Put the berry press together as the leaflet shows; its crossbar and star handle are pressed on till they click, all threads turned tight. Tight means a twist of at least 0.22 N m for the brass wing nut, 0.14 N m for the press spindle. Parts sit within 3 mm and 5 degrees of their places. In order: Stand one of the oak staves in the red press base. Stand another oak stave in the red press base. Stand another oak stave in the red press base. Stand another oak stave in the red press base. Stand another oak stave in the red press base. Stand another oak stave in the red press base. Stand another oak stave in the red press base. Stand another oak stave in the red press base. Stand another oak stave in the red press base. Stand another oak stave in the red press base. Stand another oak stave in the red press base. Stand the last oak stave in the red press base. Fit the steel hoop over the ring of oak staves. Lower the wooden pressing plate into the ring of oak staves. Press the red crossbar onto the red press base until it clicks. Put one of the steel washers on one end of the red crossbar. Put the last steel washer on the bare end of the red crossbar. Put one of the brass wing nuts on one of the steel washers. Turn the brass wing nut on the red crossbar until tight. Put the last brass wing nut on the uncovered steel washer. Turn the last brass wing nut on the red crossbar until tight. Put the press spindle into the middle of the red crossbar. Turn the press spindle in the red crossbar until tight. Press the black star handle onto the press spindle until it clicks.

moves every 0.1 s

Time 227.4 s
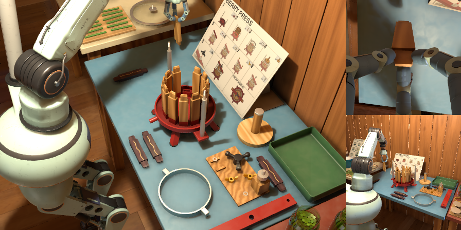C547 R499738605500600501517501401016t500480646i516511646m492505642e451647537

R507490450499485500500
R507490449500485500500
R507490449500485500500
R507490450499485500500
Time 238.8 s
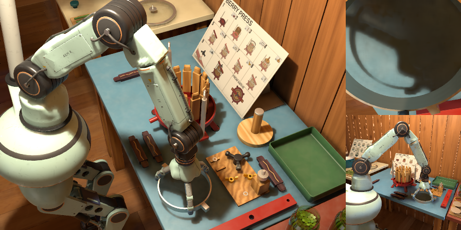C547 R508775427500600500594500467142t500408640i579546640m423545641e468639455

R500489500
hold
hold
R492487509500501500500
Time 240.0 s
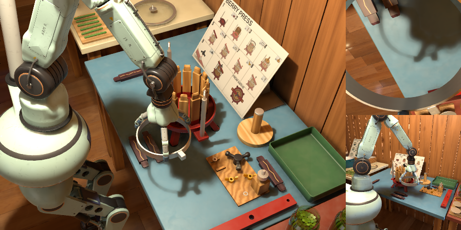C547 R491740455501600499591499459142t500408640i579545640m423545641e438614476

R492460537501504501500
R496463539501504501500
R500468543501504501500
R506480547501504500500i473482510m525484509
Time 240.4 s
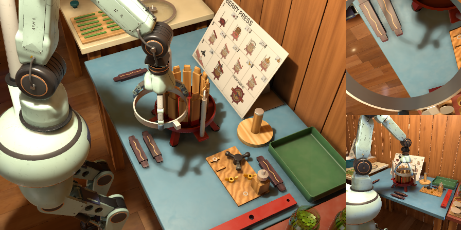C547 R490727470500600499589500454142t500408640i579545640m423545641e423609483

R512491551501504500500
R519497551501504501500
R525499549501505501500
R529499546501505500500
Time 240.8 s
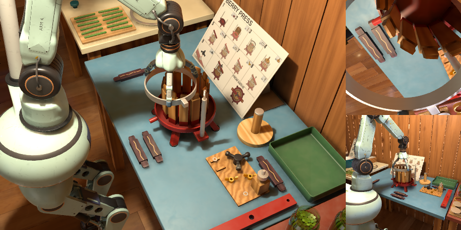C547 R499725495499600499585500447142t500408640i579545640m422544641e427610486

R530500543501504499500
R525505533t501522508i474482509m524485508
R519509522501501500500
R511506511501501500500
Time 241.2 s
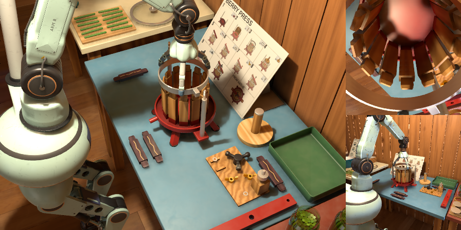C547 R508727507499600499583500444142t500408640i579545640m423544641e437614490

hold
hold
R500499500501500499500
hold
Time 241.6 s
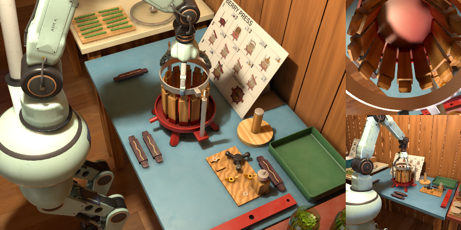C547 R508728508500600500583500444142t500408640i579545640m423544641e438615491

hold
R501500500
R502501500
R503502499
R502502499t501523508i475482509
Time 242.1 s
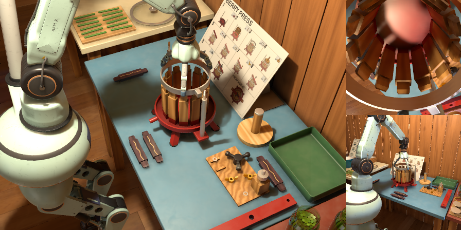C547 R509728507500600500583500444142t500408640i579545640m423544641e439615491

R501503500
R500506500
R500508500
R500509500
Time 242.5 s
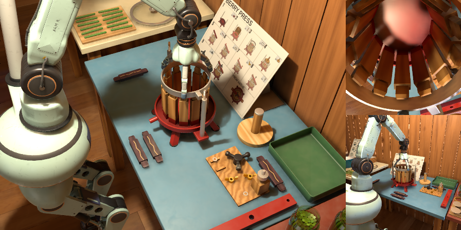C547 R509731507500600500583500444142t500408640i579545640m423544641e441616491

R500509500
R500508500
R500506500t501524508m523485508
R500505500t501524508
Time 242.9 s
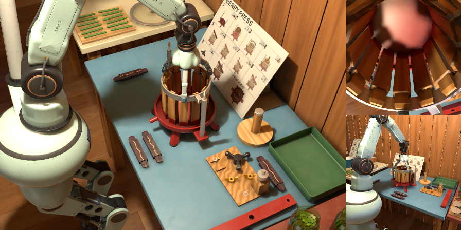C547 R510735507500600500583500444142t500408640i579545640m423544641e443617492

Rt501524508
Rt501524508i476482509
Rt501524508m523484508
Rt501524508
R500502500t501518507i482486508m517488507
R500501500t500506503i494496504m506496503
R500500500t500499499i501501499m499501499
Rt500497498i503501498m497502498
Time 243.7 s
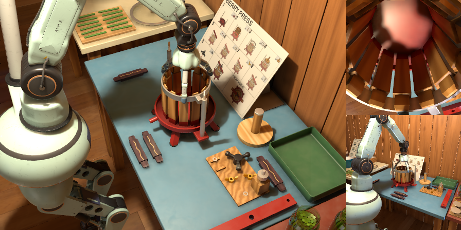C547 R509736507500600500583500444142t500407639i581547639m421546640e443617492

R500499500t500495496i504502497m496502497
R500495500t500491493i508505494m491505494
R500490500
R500484500t500496497i504503497
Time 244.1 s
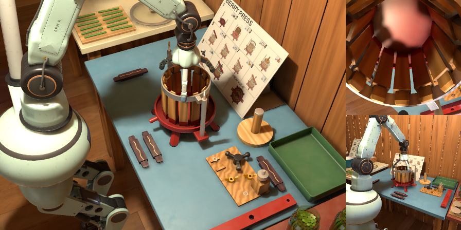C547 R509733507500600500583500444142t500398632i588551634m413550635e442617491

R500481500
R499487500
Rt500500501
hold
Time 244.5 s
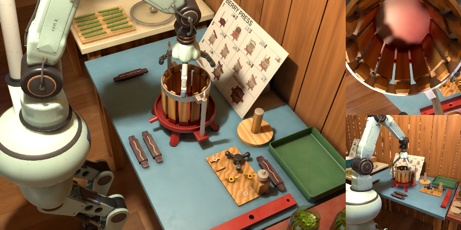C547 R509728507500600500583500444142t500398633i588551634m412551634e439615491

hold
R515495502t500506505i495497504m505497504
R530491505t500513509i490494508m511494508
R537494505t500513509
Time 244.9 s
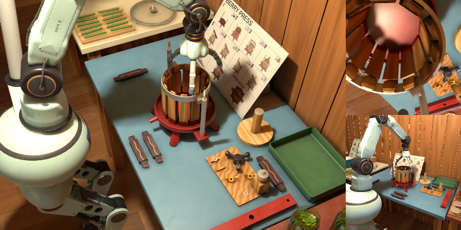C547 R518726509500600500583500444142t500406639i583548638m417547638e443617491

R538498503500501500500t500512508i488493509m511494509
R539500501t500510506i489494507m510495507
R538500499t500509504i489494505m510495505
R539501496t500508502i489494503m512493503
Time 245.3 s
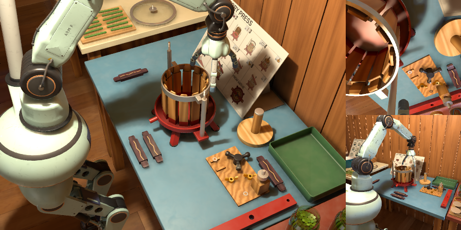C547 R535726509500600500582500443142t500419646i570541646m429541646e455625493

R538502493500501499500t500506501i490495501m510494501
R537507491t500504500i489494500m510494500
R534512490t500504500i490494500m510494500
R532518488t500509500i490494500m510494500
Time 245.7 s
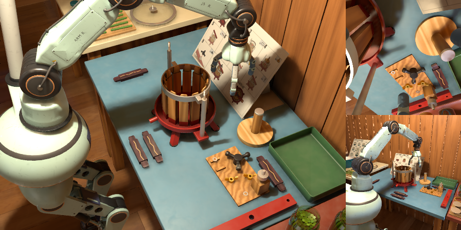C547 R549729506500600500582500442126t500424647i559534647m441534647e468636492

R530521486500501499500t500510500i490494500m510494500
R528522485t500510500i496498500m508495500
R527522484t500508500i496498500m504498500
R527522483t500508500i497498500m503498500
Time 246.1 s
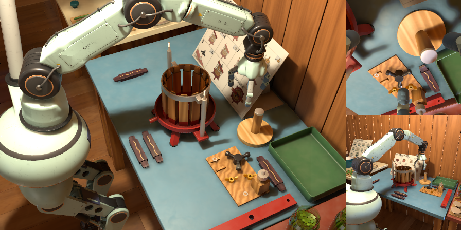C547 R563740498500600500581500442103t500437647i551530647m451529647e479649490

R525522482500501500500t500508500
R523522482t500507500i486492499m514492499
R519522483t500501500i499499500m501500500
R511513490t500502500i495497500m505497500
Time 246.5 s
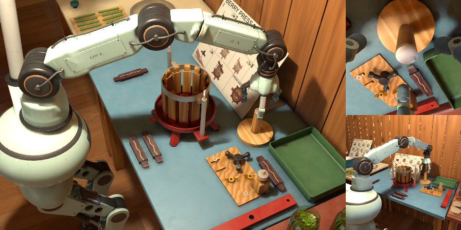C547 R572749490499600500581501441088t500444647i543525647m457525647e487664486

R504504497i506503500m494504500
Rt500501500
hold
R500502500t500505500i494497500m506496500
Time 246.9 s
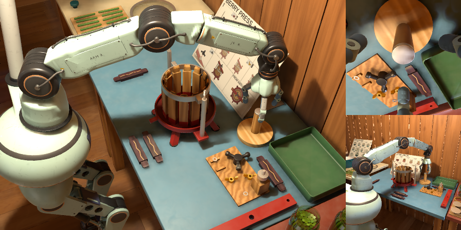C547 R572749490500600500581500441094t500445647i547527646m453528647e488665486

R500509500t500512500i489494500m510494500
R499515500m510494500
R499517500t500511500i490494500m510494500
R500514500t500512499i490494500m510494500
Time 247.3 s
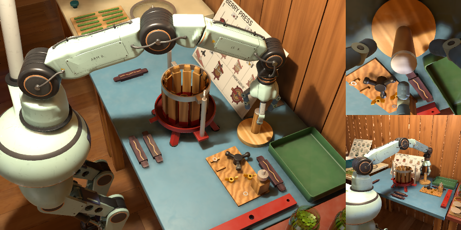C547 R572755490500600500581500441067t500458647i536521647m464521647e488667486

R500507501t500509500i494496500m506496500
R500502501t500512497i486492496m513492496
R500500500t500504500i496498500m504498500
Rt500512496i485492495m515491495
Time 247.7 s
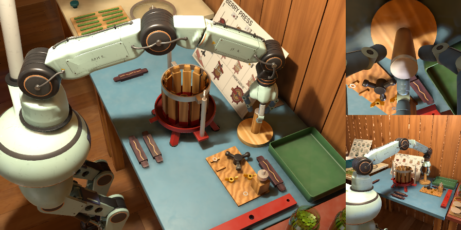C547 R572757490500600500581500441044t500469646i525515645m474515645e489668486

Rt500502501i500500502m500500502
Rt500502501i498499501m502499501
Rt500500502i505503502m500500502
Rt500503501i503502501m502499501
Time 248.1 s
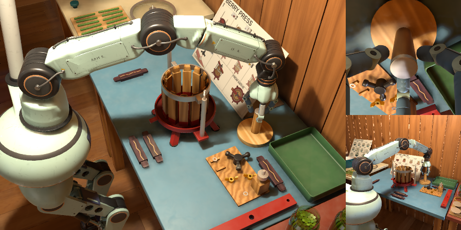C547 R572756490500600500581500441038t500473646i524514646m478513646e489668486

Rt500504500m503498500
Rt500504500m503498500
Rt500505500m504498500
hold
Rt500499500m504498500
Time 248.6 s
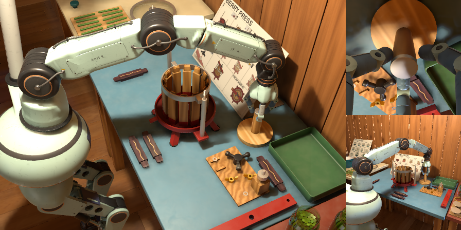C547 R572756490500600500581500441033t500478647i525515646m481511647e489668486

Rt500506497i492495497m508495496
Rt500516492i479488490m519488488
Rt500520491i477486488m522487486
R500499500t500515494i483490492m516491491
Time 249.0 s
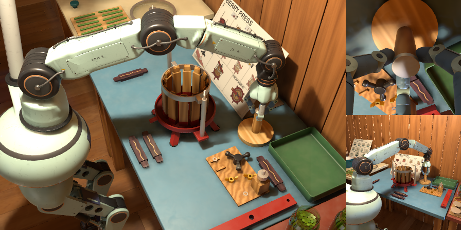C547 R572757490500600500581500441026t500480645i521513645m485509645e489668486

R500495500t500516492i480488490m519489489
R500489500t500516492
R500481500i480487489
R499475500t500517491i479486488m520488487
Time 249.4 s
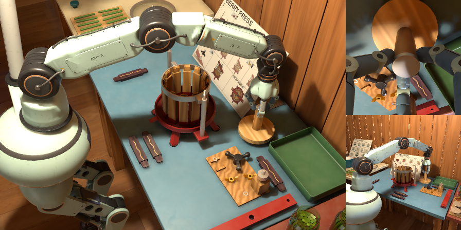C547 R572752490500600500581500441026t500480645i521513645m485509645e488666486

R499475500t500520490i476484486m523487485
R500479500t500522488i473483483m525485482
R500488500t500523487i471482481m526485481
hold
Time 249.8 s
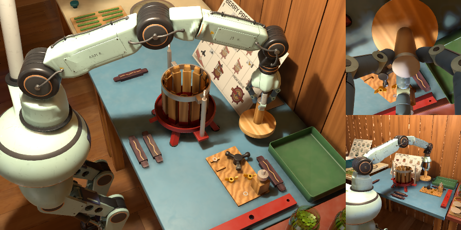C547 R572744490500600500581500441025t500481645i521513645m485508645e487663486

Ri472482481
hold
R499497500
R492483502
R483467504
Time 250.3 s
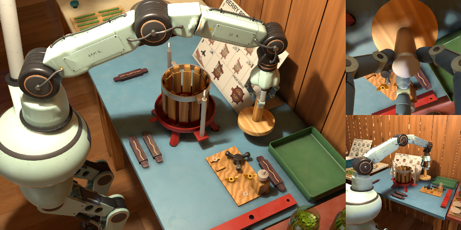C547 R570739491500600500581500441025t500481645i521513645m485508645e485660486

R476456506
R472452507500500500500
R470451508
R470451508
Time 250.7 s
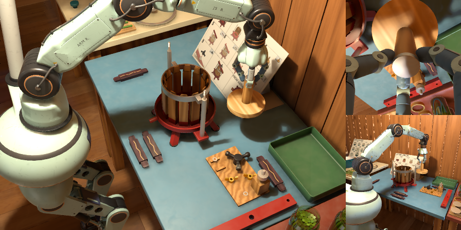C547 R558719494501600500581500441025t500481645i521513645m485508645e473641487

R470450508
R469453508
R461462509i472481481
R453475512501500501500
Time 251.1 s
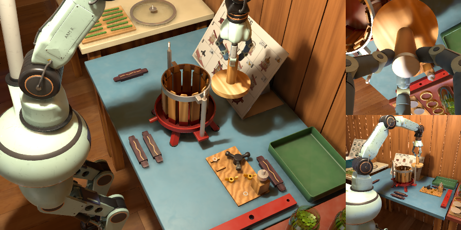C547 R545702497501600500581499441025t500481645i521513645m485508645e458626488

R447487514
R445495514
R445499514
R448501513
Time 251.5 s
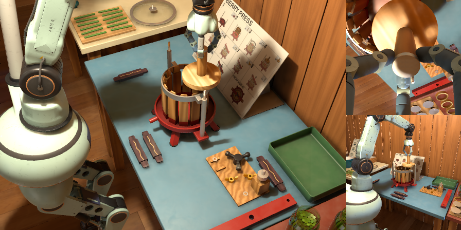C547 R518699504501600501581500441025t500481645i521513645m485508645e437614488

R459505511
R472509508
R486507503501500501500
R496502501
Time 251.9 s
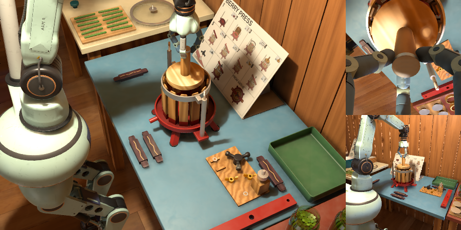C547 R508702507500600502581501441025t500481645i521513645m485508645e427610487

hold
hold
R501502501i472480480m525485482
R502506501
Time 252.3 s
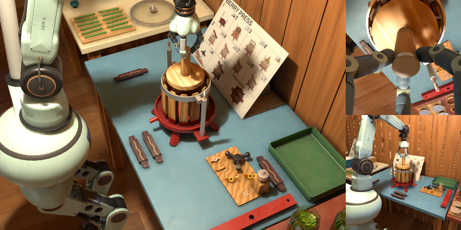C547 R508702507500600502581501441025t500481645i521512645m485508645e427610487

R502511500
R501515500
R500518500
R500521500
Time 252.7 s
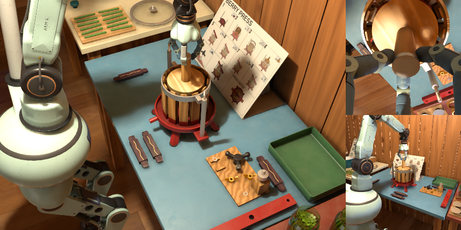C547 R509709507500600502581501441025t500481645i522512645m485508645e430611488

R500526500
R500531500
R500534500
R500536500
